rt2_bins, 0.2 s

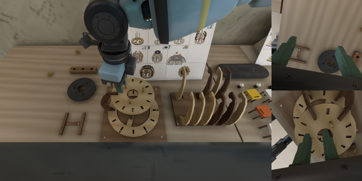R 397 47 224, 0 0 -100, 97 -23 0, 22. L 394 426 280, -2 21 -98, 100 5 -1, 76. Base. Head 0 57. Camera 177 1 533, 54 0 -84, 0 -100 0

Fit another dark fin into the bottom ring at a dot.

0 123 80 128 128 128 80 205 128 128 128 128 128 128 79 128 128 128 128 128
